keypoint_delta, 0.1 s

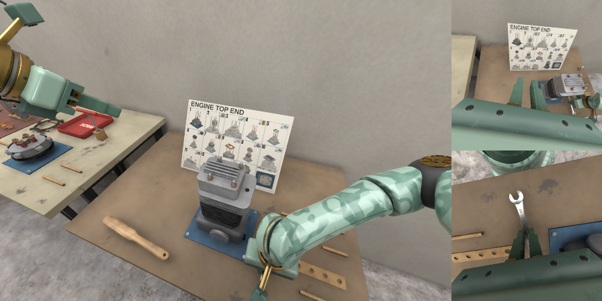R 102 539 127, 0 100 0, -96 0 29, 10. L -235 164 312, 40 70 58, 82 0 -57, 15. Base. Head 0 41. Camera 568, 0 66 75, 100 0 0

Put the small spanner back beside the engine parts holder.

R500501501491501503509501497 L500500500 B500500500
